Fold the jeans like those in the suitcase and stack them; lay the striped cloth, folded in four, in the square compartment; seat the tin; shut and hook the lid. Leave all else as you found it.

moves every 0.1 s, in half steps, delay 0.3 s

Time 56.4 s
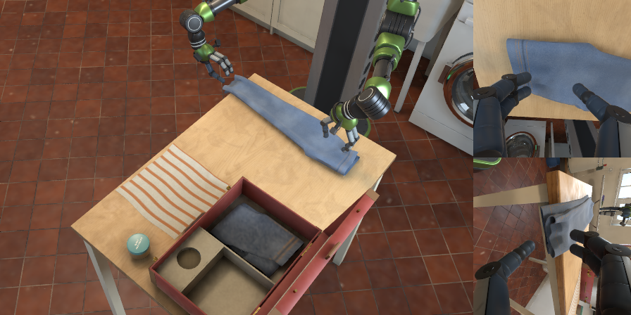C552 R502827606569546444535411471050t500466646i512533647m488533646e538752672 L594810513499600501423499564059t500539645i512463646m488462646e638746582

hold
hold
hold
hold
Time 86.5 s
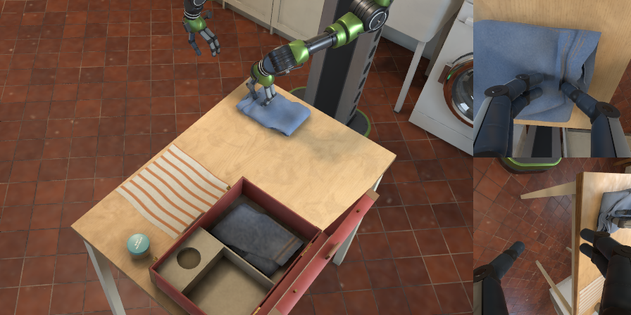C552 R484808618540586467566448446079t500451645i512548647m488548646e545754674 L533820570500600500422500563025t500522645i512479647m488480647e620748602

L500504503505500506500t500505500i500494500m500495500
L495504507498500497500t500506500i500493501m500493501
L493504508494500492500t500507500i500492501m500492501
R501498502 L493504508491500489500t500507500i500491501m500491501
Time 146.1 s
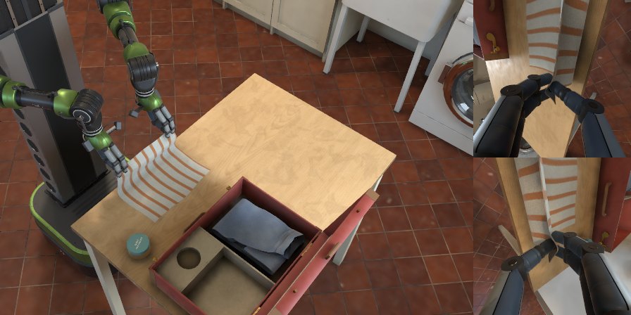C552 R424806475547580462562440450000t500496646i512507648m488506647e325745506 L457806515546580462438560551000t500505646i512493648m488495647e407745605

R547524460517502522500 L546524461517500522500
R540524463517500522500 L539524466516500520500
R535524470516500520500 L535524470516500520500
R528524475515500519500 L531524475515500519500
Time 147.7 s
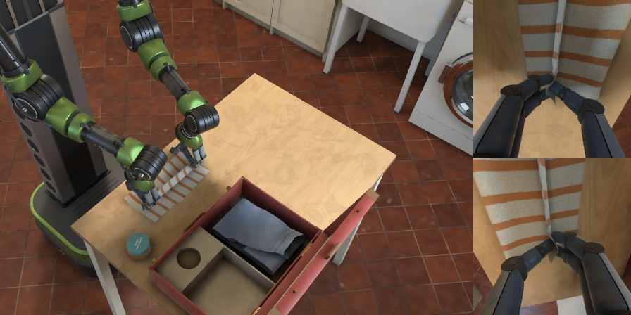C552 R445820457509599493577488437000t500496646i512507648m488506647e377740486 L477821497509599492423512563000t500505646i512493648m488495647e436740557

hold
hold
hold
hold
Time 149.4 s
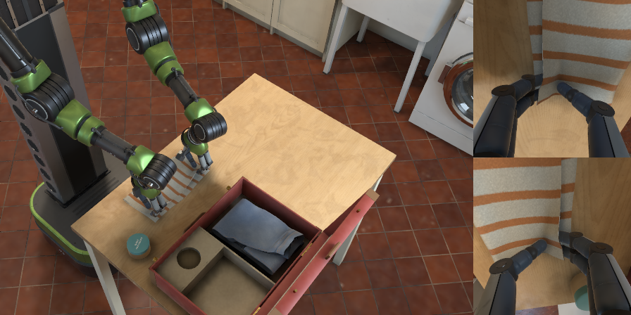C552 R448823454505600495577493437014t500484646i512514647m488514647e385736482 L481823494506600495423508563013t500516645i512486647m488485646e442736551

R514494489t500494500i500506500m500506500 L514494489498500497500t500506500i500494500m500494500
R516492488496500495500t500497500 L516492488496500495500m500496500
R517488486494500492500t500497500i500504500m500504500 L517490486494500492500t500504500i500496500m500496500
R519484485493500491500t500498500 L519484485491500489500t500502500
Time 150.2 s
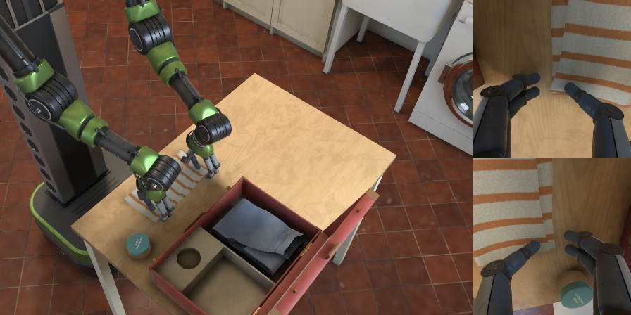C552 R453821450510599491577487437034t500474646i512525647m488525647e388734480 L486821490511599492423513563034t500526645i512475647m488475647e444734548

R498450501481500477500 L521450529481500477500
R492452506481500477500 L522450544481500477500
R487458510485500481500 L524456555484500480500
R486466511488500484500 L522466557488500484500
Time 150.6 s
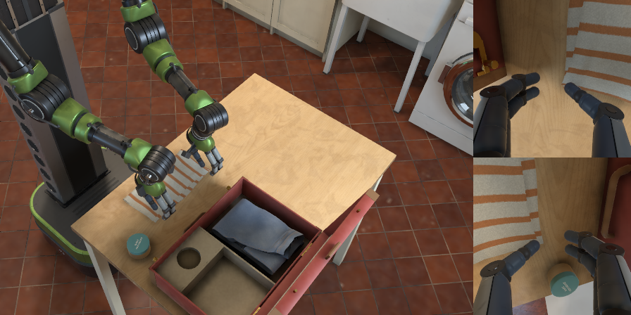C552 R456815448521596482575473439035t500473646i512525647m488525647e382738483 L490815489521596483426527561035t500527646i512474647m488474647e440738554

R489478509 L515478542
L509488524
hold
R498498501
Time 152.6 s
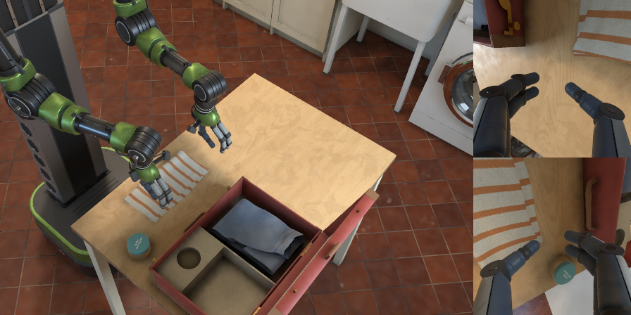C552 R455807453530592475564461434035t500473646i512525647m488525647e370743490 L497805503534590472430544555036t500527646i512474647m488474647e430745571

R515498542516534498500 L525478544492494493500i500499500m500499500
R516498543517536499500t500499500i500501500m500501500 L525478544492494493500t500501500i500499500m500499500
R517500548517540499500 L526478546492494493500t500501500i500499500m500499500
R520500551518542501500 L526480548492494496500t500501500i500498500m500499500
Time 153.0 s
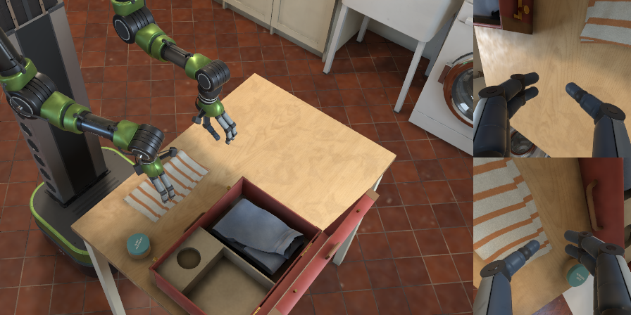C552 R457808458528593477551465421035t500473646i512525647m488525647e371743491 L501802509538587469429549551038t500528646i512473647m488473647e428746575

R521502555518544501500 L526480548492494496500t500501500i500499500m500499500
R522504557518544503500 L526480548492494496500t500502500i500499500m500498500
R522506559518544506500 L524480550492494496500t500501500i500499500
R523506561518546506500 L524482550492494496500t500501500
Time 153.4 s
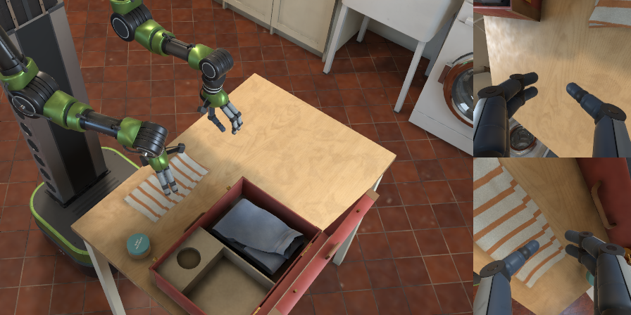C552 R461808465523595480533473410037t500473646i512526647m488526647e373743491 L505798516542584466429553546040t500529646i512472647m488472647e426746579

R523506561516546508500 L524482550492494496500
R523508561516546508500 L525484547493494498500
R522510559513546507500 L523484545493494498500
R521512558513544507500 L523486545493494498500t500501500i500499500
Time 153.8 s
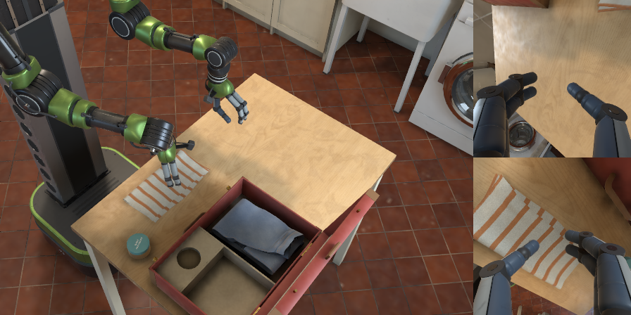C552 R464809475516597484510482402037t500473646i512526647m488526647e375742492 L510795524544582463429557541043t500531646i512471647m488470647e424747581

R520510553511544507500 L522488544493494498500
R519510549509542505500 L522488544495494497500
R518512545507540505500 L522488541496494498500
R516516543507538505500 L523488538496496498500
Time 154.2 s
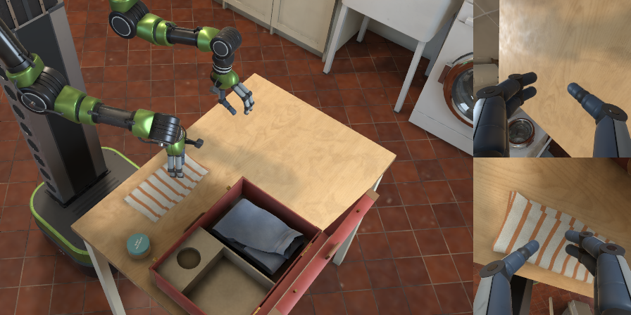C552 R468811484508599489485490402037t500473646i512526647m488526647e378741494 L514793531546580461428559537044t500531646i512470647m488470647e423747583

R514516540505536503500 L520488535496496498500
R513518536505534503500 L519490533496496498500
R513518533504532502500 L518490532496496498500
R512518531504530502500 L517492530496496498500
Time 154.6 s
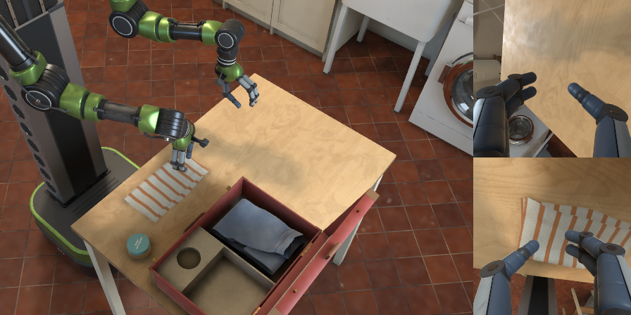C552 R471813492502600492463493407037t500473646i512526647m488526647e380740495 L518791538548578460428561533045t500532646i512470647m488470647e424747584

R510518528501528502500 L515492529
R508518527501526502500 L514492527497496500500
R505512519501520502500 L509494518497498500500
hold
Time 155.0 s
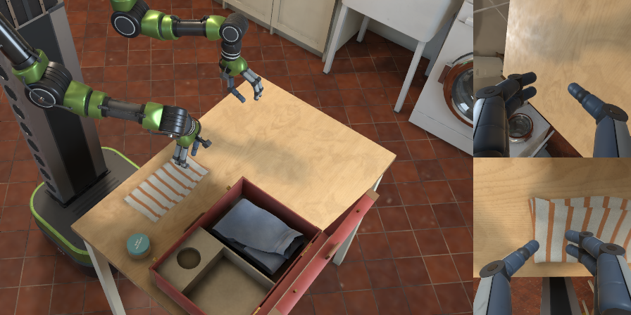C552 R474816498498600494447494416037t500473646i512526647m488526647e381740497 L522790543549577459427562530045t500532646i512470647m488470647e424747584

hold
hold
hold
hold
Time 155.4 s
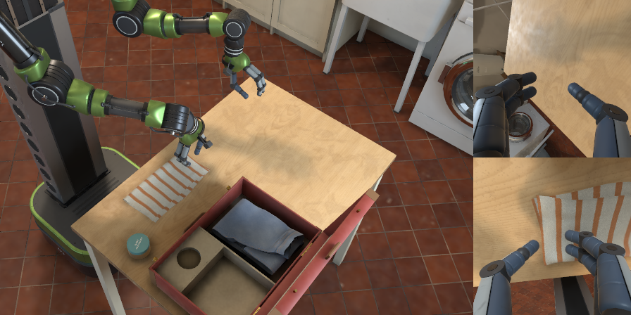C552 R475818501497600495437494423037t500473646i512526647m488526647e383739498 L524789546550576459427563528045t500532646i512470647m488470647e425747584

hold
R497500500
R496500498
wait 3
R497502500
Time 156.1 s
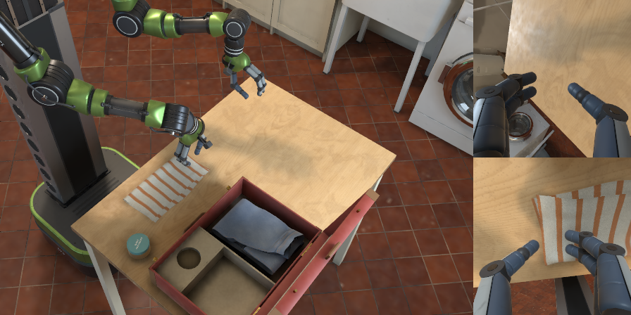C552 R475819501497600496436494423037t500473646i512526647m488526647e382739498 L524789546550576459427563528045t500532646i512470647m488470647e425747584

R497506500
R497514500
R497520500
R497524500
R497524500
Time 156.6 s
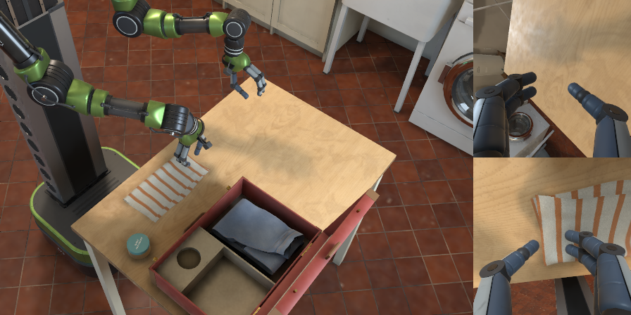C552 R475819501497600496436494423037t500473646i512526647m488526647e382739498 L524789546550576459427563528045t500532646i512470647m488470647e425747584

R497520500500498500500
R497514500
R497508500
hold
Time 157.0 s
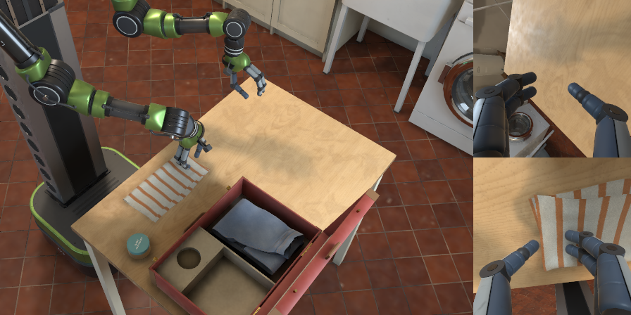C552 R475823501496600496436494423037t500473646i512526647m488526647e384739498 L524789546550576459427563528045t500532646i512470647m488470647e425747584

hold
hold
hold
R497500500
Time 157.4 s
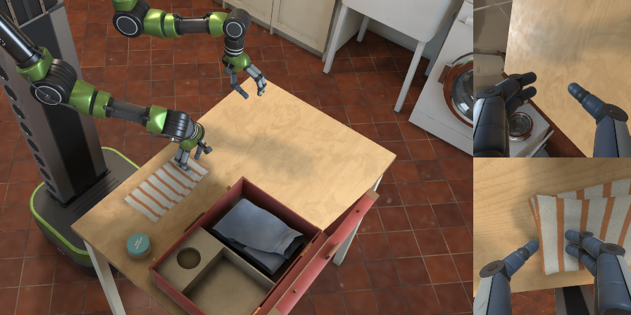C552 R475825501496600496437494422037t500473646i512526647m488526647e385738498 L524789546550576459427563528045t500532646i512470647m488470647e425747584

R497502500
hold
R497502500 L499498498
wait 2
R496502498498500501500t500504499i500497499m500497499
R495502497t500508498i500494499m500494499
R492502496497500502500t500511497i500491498m500491498
R491500495
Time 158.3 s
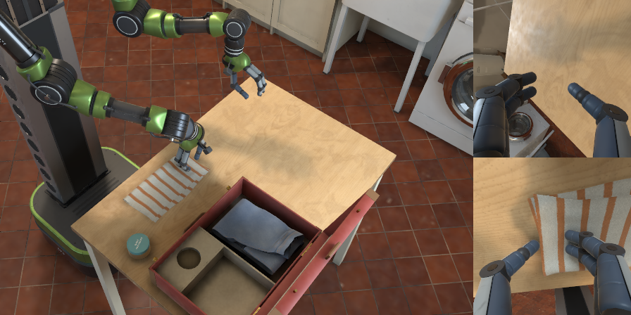C552 R475825501497600496437495422036t500473645i512526647m488526647e385738498 L524789546550576459427563528045t500532646i512470647m488470647e426747584

R492498493t500509498i500492498m500492498
R492498493497500502500t500507499i500493499m500493499
R492500493t500506499m500494499
R493500495497500502500t500495504i500502503m500502503
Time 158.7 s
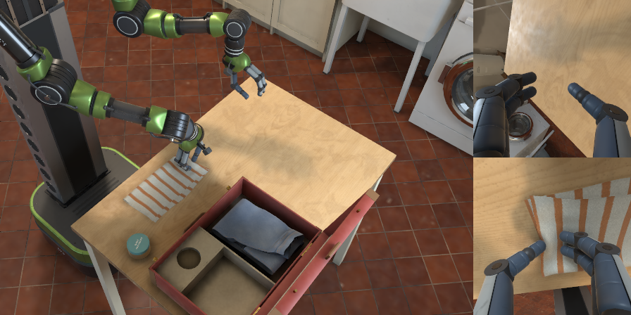C552 R474825500495600495437493422018t500483643i512518645m488518645e385738498 L524789546550576459427563528045t500532646i512470647m488470647e426747584

R493502495497500502500t500495503i500504502m500504502 L497498500
R493502495497500502500t500501500i500499500m500499500
R492506493495500504500t500508497i500492497m500492497
R492504493494500505500t500509497i500491497m500491497 L497498500
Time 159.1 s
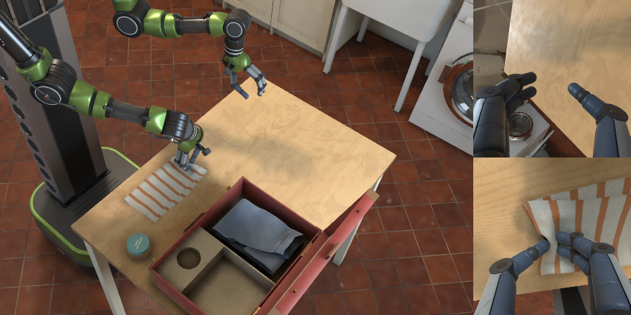C552 R473825499494600493437491423010t500488643i512514646m488514646e385738498 L524789546550576459427563528045t500532646i512470647m488470647e426747584

R492502493492500506500
R492500493491500507500t500504499i500496499m500495499
R492500493t500504499i500496499m500495499
R492500493
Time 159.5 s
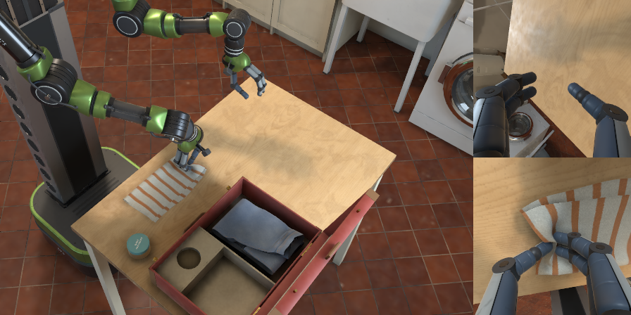C552 R473826498492599491438488423000t500493641i512509644m488511644e385738498 L524789546550576459427563528045t500532646i512470647m488470647e426747584

Rt500504499i500495499m500495498
R493500495t500505499m500494498
hold
Rt500505498i500495498
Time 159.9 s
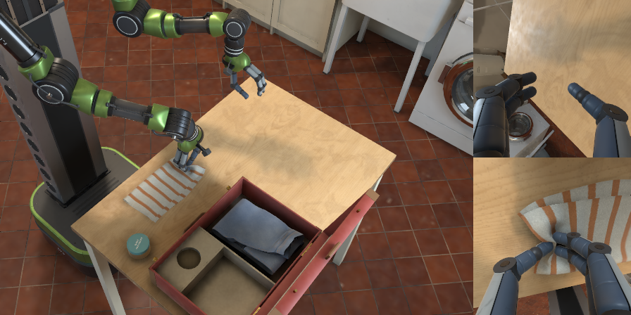C552 R472826497489599487438483423000t500493642i512509644m488510645e386738498 L524789546550576459427563528045t500532646i512470647m488470647e425747584

Rt500506498i500494498m500493498
hold
R497502500
Ri500493498m500493497
R496494498503500498500
R492480493505502493500
R490466490510502490500t500507497m500492497
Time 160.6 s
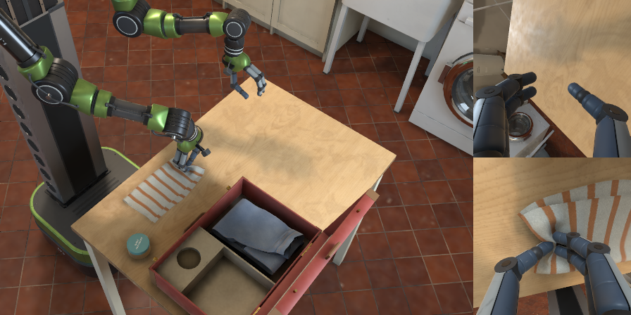C552 R472826497489599487438483423000t500494642i512509645m488510646e386738498 L524789546550576459427563528045t500532646i512470647m488470647e425747584

R486456488513502487500
R485452484516500488500
R482452481519500485500
R478454476520500484500
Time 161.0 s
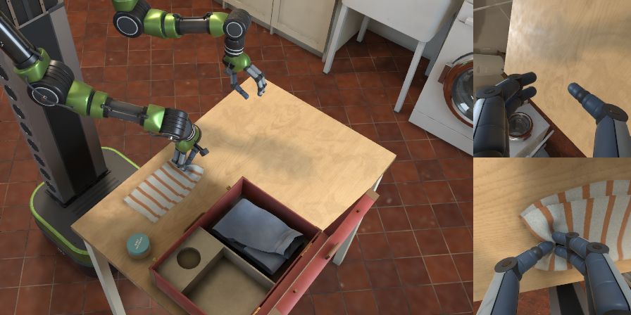C552 R471823496492599490437488423000t500493643i512508645m488509646e382739498 L524789546550576459427563528045t500532646i512470647m488470647e425747584

R473456470522500483500
R466458461523500481500
R460460453527500479500
R452464446528500478500
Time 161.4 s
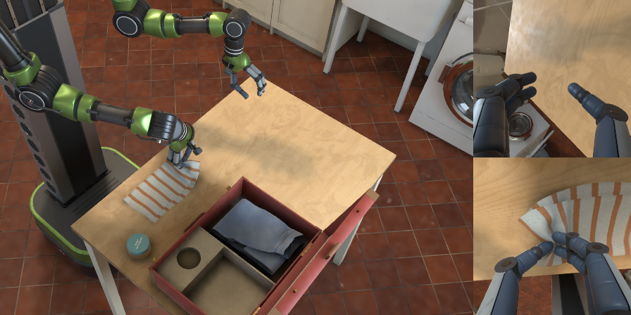C552 R468815493501600500436501423000t500493643i512508645m488509646e374742496 L524789546550576459427563528045t500532646i512470647m488470647e425747584

R450470440528500475500
R447480437528500475500
R447492437531500475500
R450504440531500475500
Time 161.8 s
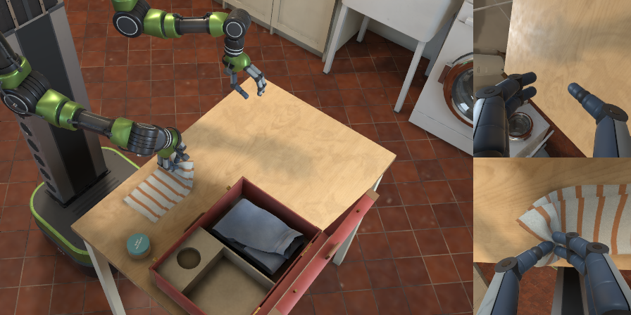C552 R463809486512598515438519424000t500493643i512508645m488509646e365745495 L524789546550576459427563528045t500532646i512470647m488470647e425747584

R451514445530500476500
R454522445527500476500
R455528447527500479500
R457532450525500480500
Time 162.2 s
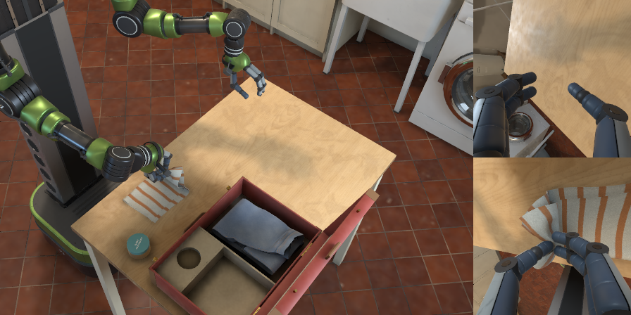C552 R455808477526591531442541429000t500493643i512508645m488509646e359746493 L524789546550576459427563528045t500532646i512470647m488470647e425747584

R460536453522500483500
R464538457519500485500
R467542462516500488500
R471542467511500488500
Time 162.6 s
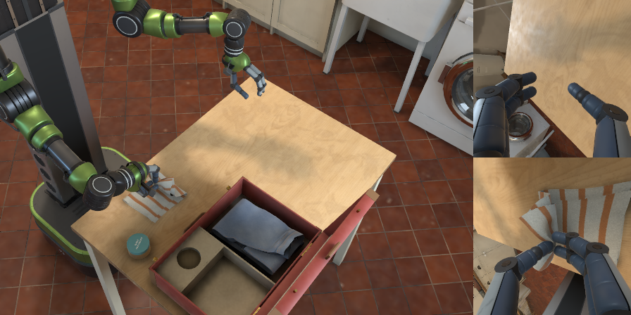C552 R448812469536582544448557437000t500493643i512508645m488509646e359745489 L524789546550576459427563528045t500532646i512470647m488470647e426747584

R475542472511500491500
R479534481508500494500
hold
R492508496
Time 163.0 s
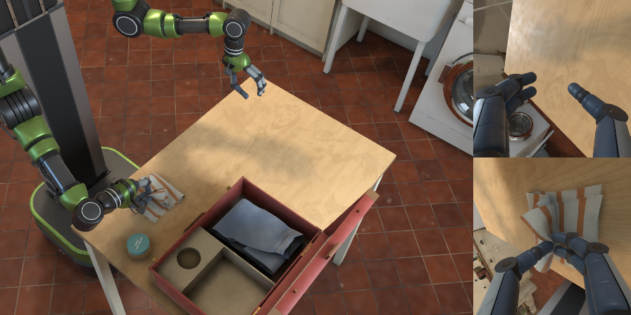C552 R443819463543575551453567442000t500493643i512508645m488509646e363743481 L524789546550576459427563528045t500532646i512470647m488470647e425747584

hold
hold
hold
R500498500
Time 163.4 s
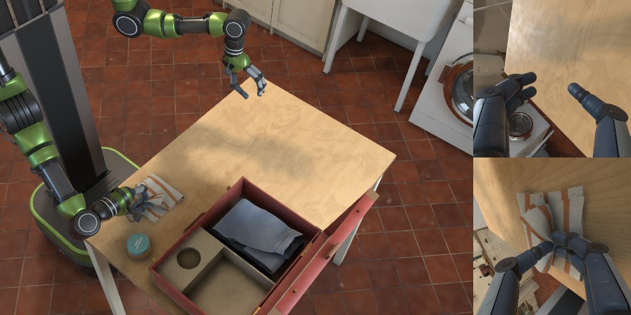C552 R441822460544572553454569444000t500493643i512508645m488509646e366741474 L524789546550576459427563528045t500532646i512470647m488470647e425747584

R500496497t500503499i500497499m500496499
Rt500495501i500504500m500503500
R498494497t500491503i500507502m500506501
R496494498t500486503i500512502m500511501
R493494498t500492502i500506501m500506501
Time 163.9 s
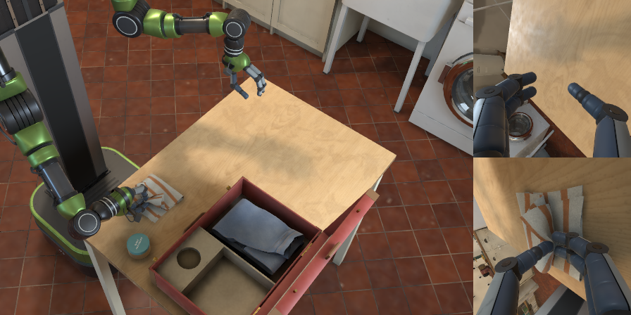C552 R441822460544572553454569444000t500493643i512508645m488509646e366741474 L524789546550576459427563528045t500532646i512470647m488470647e425747584

R492494496498498501500t500492500i500508500m500508500
R492494493t500497500i500503500m500503500
R490494487497500502500t500496500i500505500m500505500
R486494483495500504500t500497500
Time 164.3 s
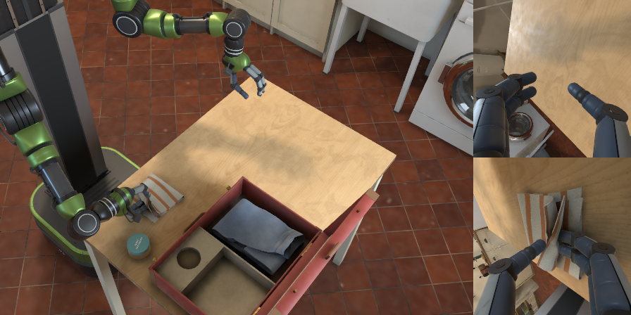C552 R441822460544572553454569444019t500482646i512517647m488517647e366741474 L524789546550576459427563528045t500532646i512470647m488470647e425747584

R480494478494500505500
R475494472492500506500
R470492465491500507500
R469488464489500509500
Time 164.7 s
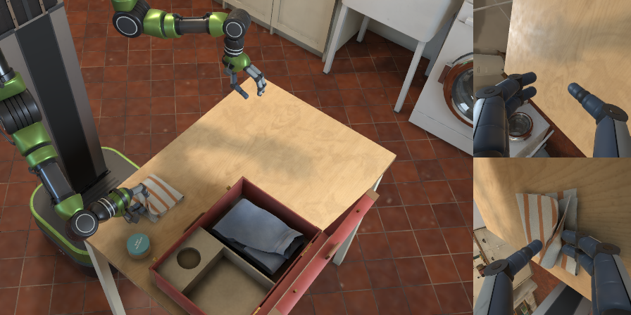C552 R440821458543574552453568443028t500477646i512522647m488522647e365741474 L524789546550576459427563528045t500532646i512470647m488470647e425747584

R467480465489500509500
R468474467489500509500
R472462471489500509500
R478456476489500509500
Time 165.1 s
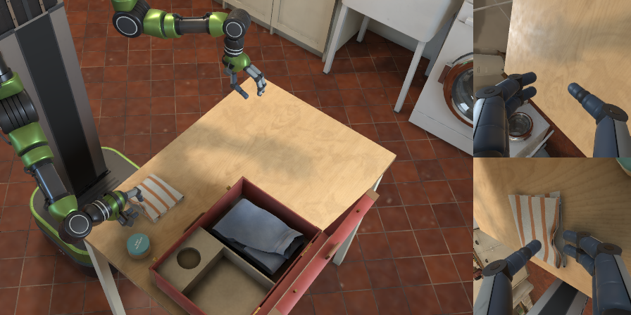C552 R436820453540578549451563440030t500476646i512523647m488523647e363742475 L524789546550576459427563528045t500532646i512470647m488470647e425747584

R486464486
hold
R497492500498500501500
hold
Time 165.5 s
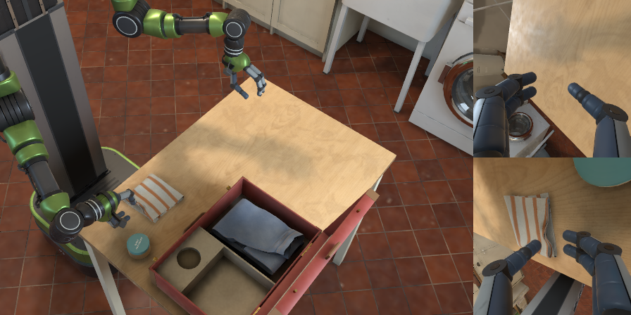C552 R431815447536582544448557436031t500476646i512523647m488523647e359743478 L524789546550576459427563528045t500532646i512470647m488470647e425747584

hold
hold
hold
hold
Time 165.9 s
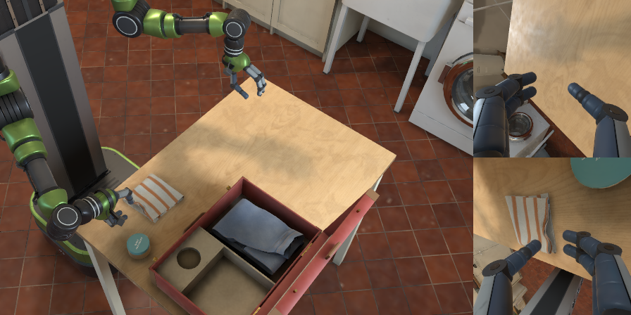C552 R430813446535584542447555435031t500476646i512523647m488523647e359744480 L524789546550576459427563528045t500532646i512470647m488470647e425747584

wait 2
R499498506496496498500t500499500i500501500m500501500
R499496508490490497500t500498500i500502500m500502500
R499494511486486496500
R499494511482484494500t500498500i500502500m500502500
R498494514482482494500
R498494514482482494500t500498500i500502500m500503500
